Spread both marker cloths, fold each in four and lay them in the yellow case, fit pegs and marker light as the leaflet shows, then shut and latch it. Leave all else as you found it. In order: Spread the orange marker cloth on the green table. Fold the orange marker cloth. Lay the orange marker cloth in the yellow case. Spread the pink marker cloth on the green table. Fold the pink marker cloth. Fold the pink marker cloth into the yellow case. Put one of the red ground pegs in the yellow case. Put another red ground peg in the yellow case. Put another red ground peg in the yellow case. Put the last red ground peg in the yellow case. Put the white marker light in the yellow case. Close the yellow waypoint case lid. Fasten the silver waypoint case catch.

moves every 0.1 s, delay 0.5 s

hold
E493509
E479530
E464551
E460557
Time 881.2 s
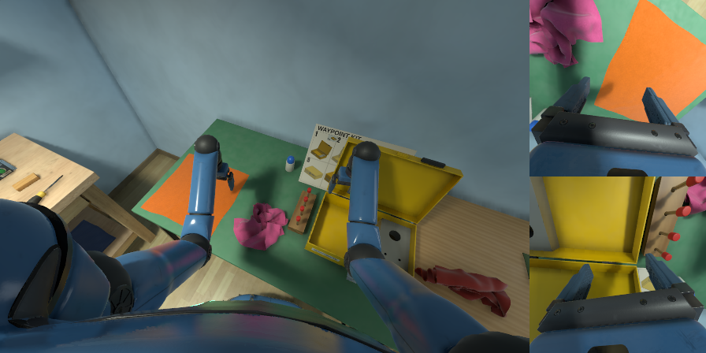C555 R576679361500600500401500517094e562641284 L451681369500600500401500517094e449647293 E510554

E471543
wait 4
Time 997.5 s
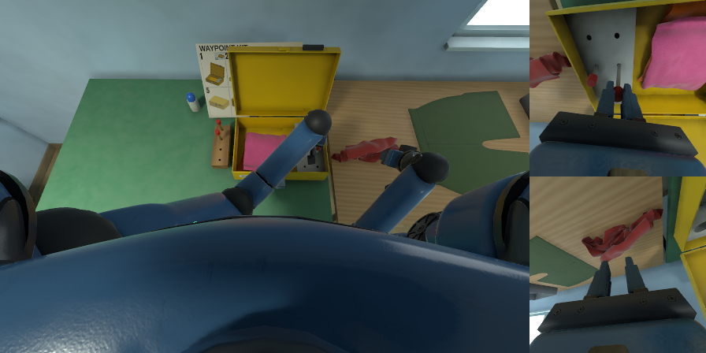C569 R604662332516583553404500529028e549651247 L539679354508596527403500525016e478638283 E500569

L499516499
L500517500
L500513500
L500508500
hold
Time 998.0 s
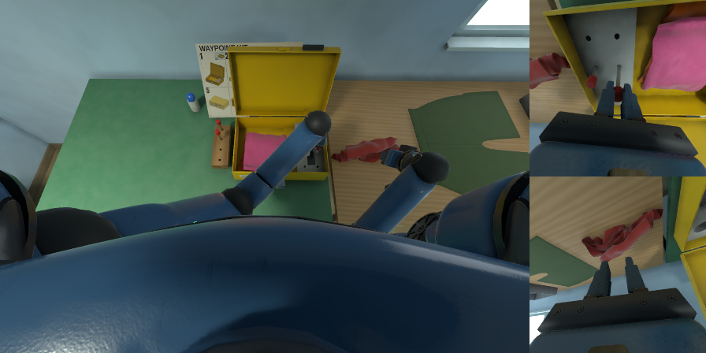C569 R604662332516583553404500529028e549651247 L539682354507596527403500525016e478638283 E500569

hold
L500500500500500500513
hold
hold
hold
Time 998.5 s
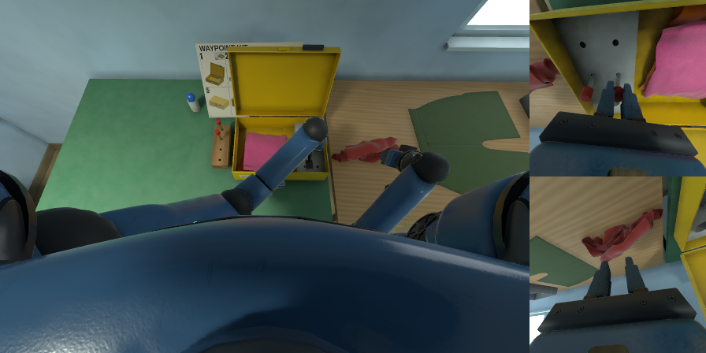C569 R604662332516583553404500529028e549651247 L539688354507596527403500526016e477638282 E500569

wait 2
L500499499
L499494498
L498488496
L496480495
L491474494
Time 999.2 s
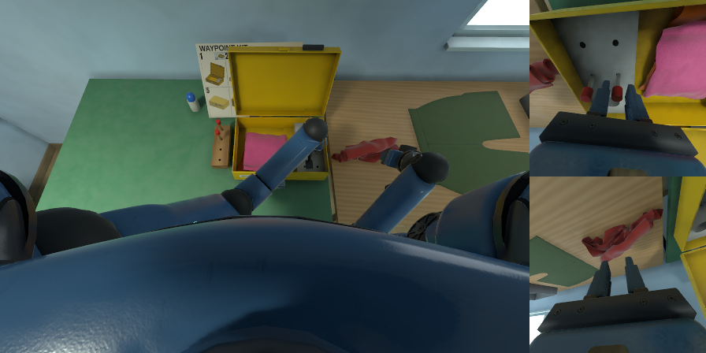C569 R604662332516583553404500529028e549651247 L539688354507596527403500525029e478638282 E500569

L478476496498502501500
L465482500496503501500
L452488505495504501500
L444493507495505501500
L441496508495505501500
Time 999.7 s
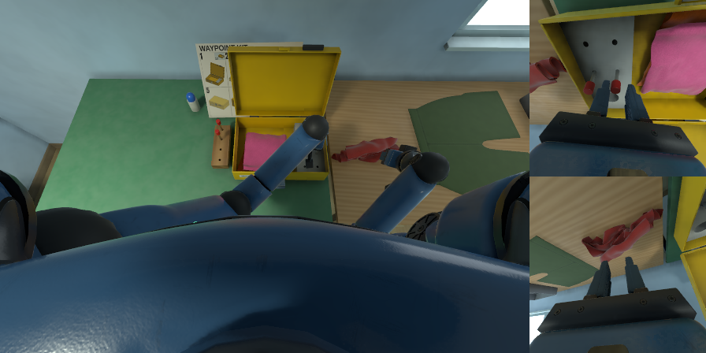C569 R604662332516583553404500529028e549651247 L537681353508596528403500526029e477639282 E500569

L441497509495504501500
L441498509497504501500
L441499510498505501500
L442500511500505500500
L442501512502505499500
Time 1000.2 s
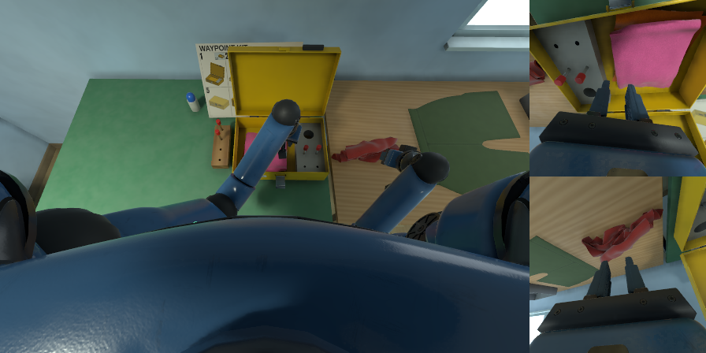C569 R604662332516583553404500529028e549651247 L514673354508598520405501532029e467643281 E500569

L442503513504505499500
L443504514506504498500
L446504514508504498500
L451504513508504498500
L464503510507502499500
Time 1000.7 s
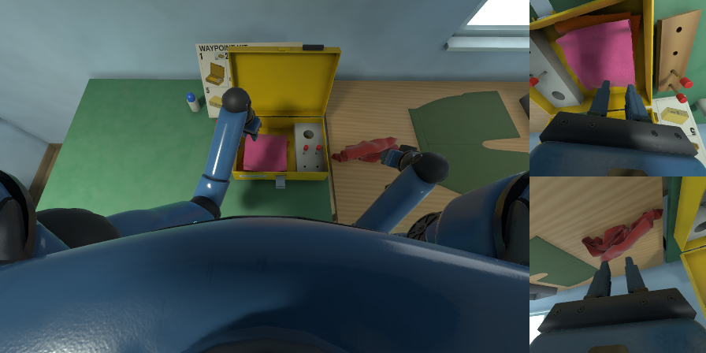C569 R604662332516583553404500529028e549651247 L481672359510598516409503541029e454645280 E500569

L478503506505501499500
L489502503
L496500502501500500500
hold
L500500500
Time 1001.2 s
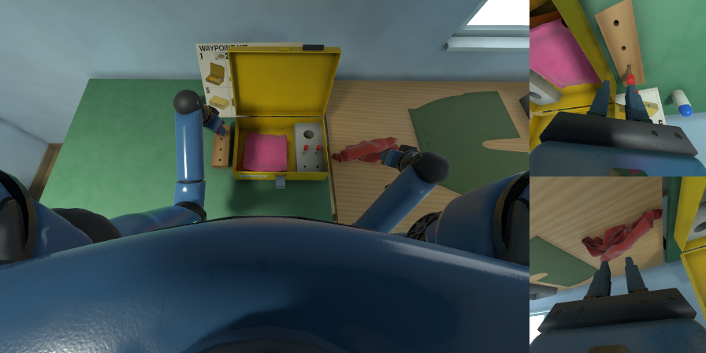C569 R604662332516583553404500529028e549651247 L452675367516595527413501549029e444647276 E500569

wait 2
L502509503
L503518506
L504523508500501501500
L504524508
L503519506
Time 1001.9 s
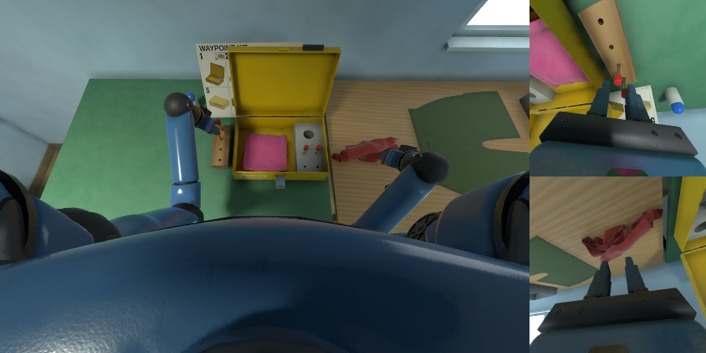C569 R604662332516583553404500529028e549651247 L447675368517594530413500549029e442647275 E500569

L502512503
L501505501
hold
hold
L500499500500500500481
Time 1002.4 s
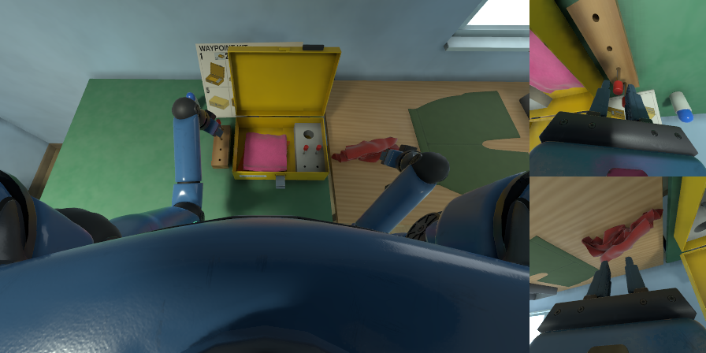C569 R604662332516583553404500529028e549651247 L449686371517594529413500550029e443647276 E500569

hold
hold
L500500500
hold
hold
hold
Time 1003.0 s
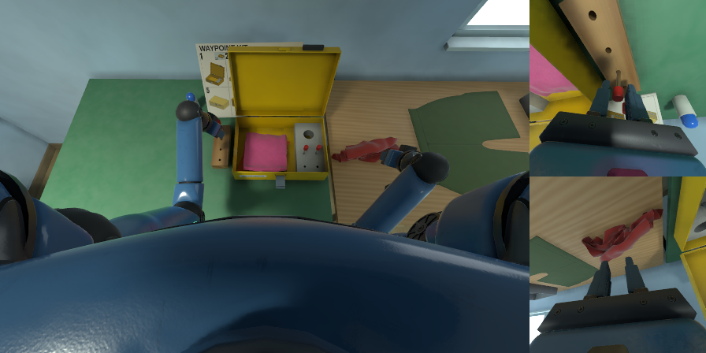C569 R604662332516583553404500529028e549651247 L449688372517594530413499550029e443647276 E500569

L500500500500500500490
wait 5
L500493500
L500485500
L500474500
L501464499
L507461498500501499500
L516463496499503498500
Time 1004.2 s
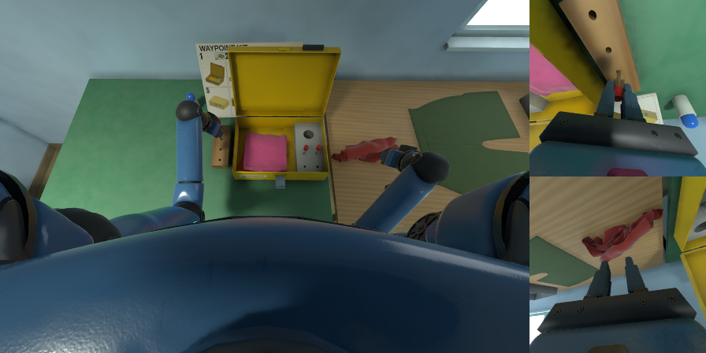C569 R604662332516583553404500529028e549651247 L449687372517594530413499550016e443647276 E500569

L531470491498506497500
L546477486498509497500
L556484483499511497500
L561488481499512497500
L562493480499513499500
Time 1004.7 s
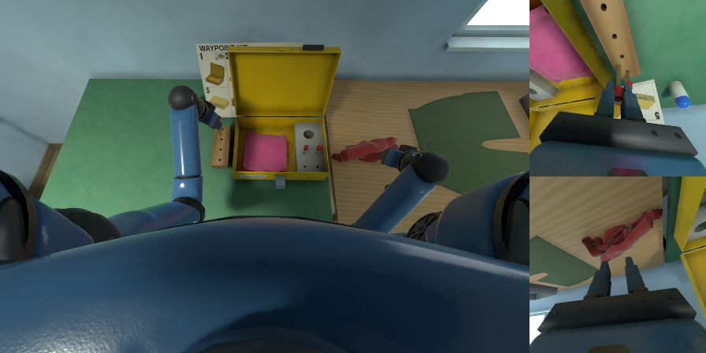C569 R604662332516583553404500529028e549651247 L453669371518594529414501552016e444646281 E500569

L562496479500513500500
L562499479500514501500
L562501479499514502500
L561503478499514503500
L560504478499515503500
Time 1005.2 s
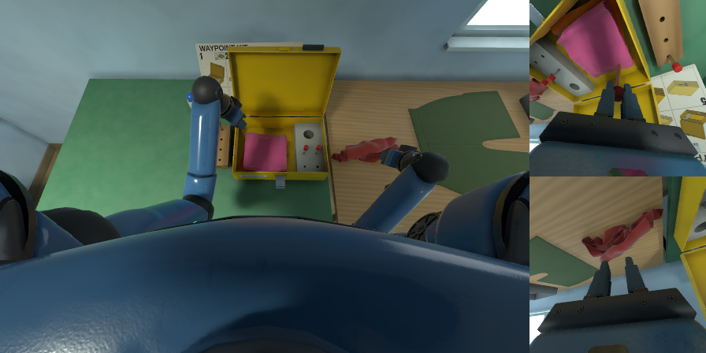C569 R604662332516583553404500529028e549651247 L483660362527594522427505568016e451645281 E500569

L561504478500515502500
L561506479500514501500
L560508480501514499500
L557510483502513497500
L545514487503510496500
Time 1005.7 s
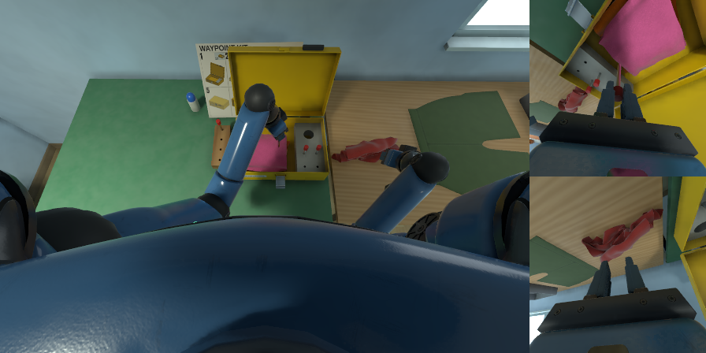C569 R604662332516583553404500529028e549651247 L514661351527595515445503584016e461644282 E500569

L531517491502507497500
L517516496501504498500
L505512499
L500507500
hold
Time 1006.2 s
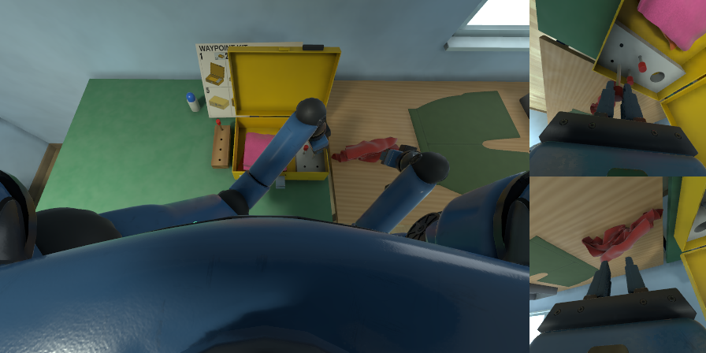C569 R604662332516583553404500529028e549651247 L548667340531595509470501595016e477639282 E500569

hold
hold
L499505500499500503500
L498509500499500506500
L498511500499500505500
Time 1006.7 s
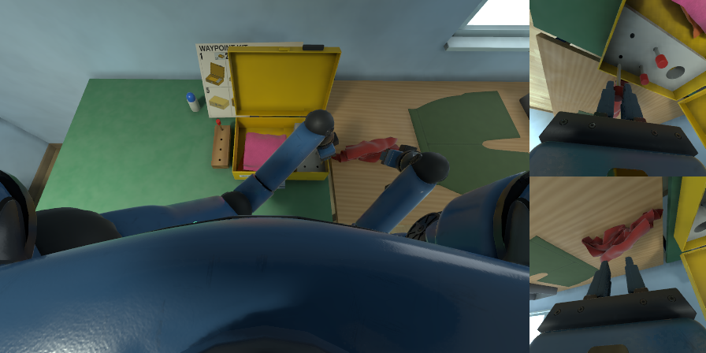C569 R604662332516583553404500529028e549651247 L553672339533594509473500596016e478639281 E500569

L499511500
L500509500
L499507500
L499504500
hold
hold
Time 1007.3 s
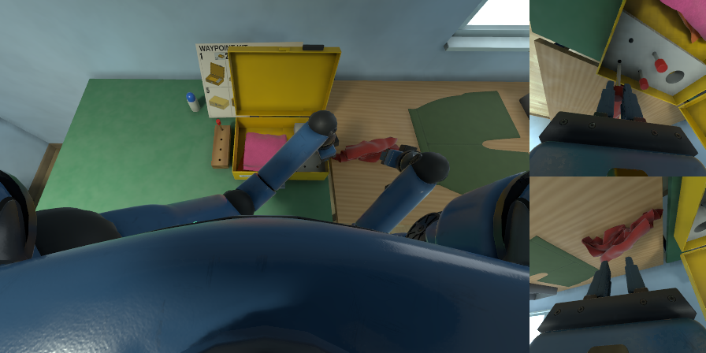C569 R604662332516583553404500529028e549651247 L552676339527596507473500596016e479638282 E500569

hold
L500505499
L500512499
L500516500
L501516500
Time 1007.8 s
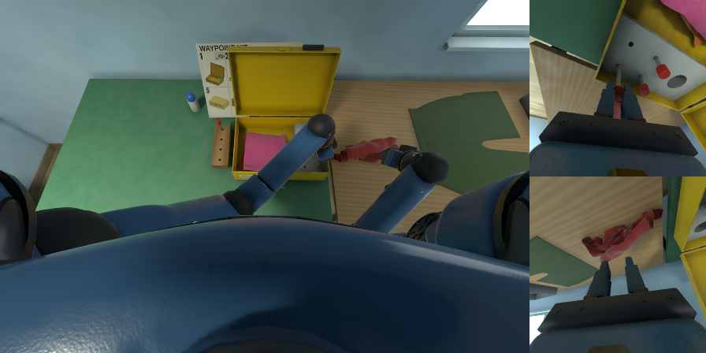C569 R604662332516583553404500529028e549651247 L552679339527596507473500596016e479638282 E500569

L500513499
L500508499
L500503500
hold
hold
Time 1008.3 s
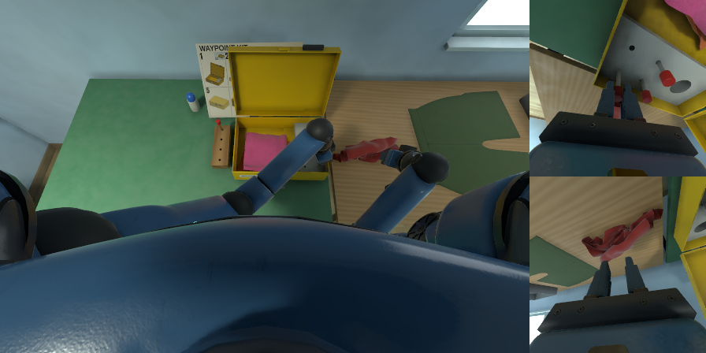C569 R604662332516583553404500529028e549651247 L552684339527596507473500596016e478638281 E500569

L500499500500500500513
hold
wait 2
L500500500
hold
L499497500
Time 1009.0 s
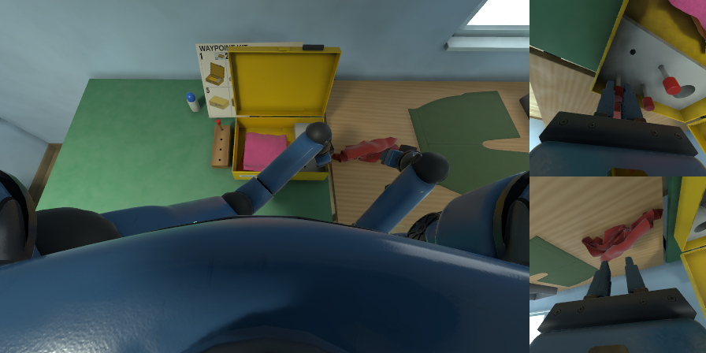C569 R604662332516583553404500529028e549651247 L552688339527596507473500596016e478639281 E500569

L497491499
L494484499
L489477500500499500500
L479476504500498500500
L466482510500496500500
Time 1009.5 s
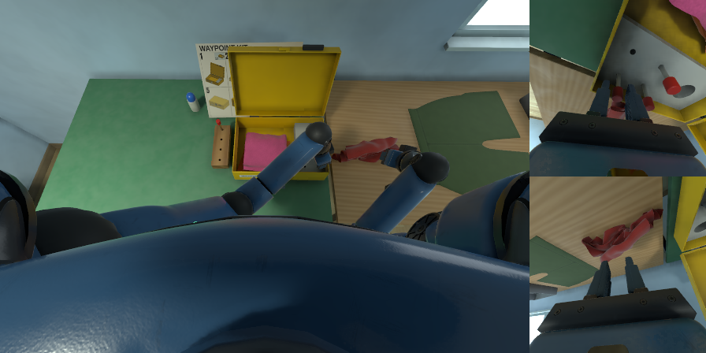C569 R604662332516583553404500529028e549651247 L552687339527596507473500596029e478639281 E500569

L456490517500494500500
L448497522500492500500
L444500524500492500500
L443500524501492500500
L443500524501492500500
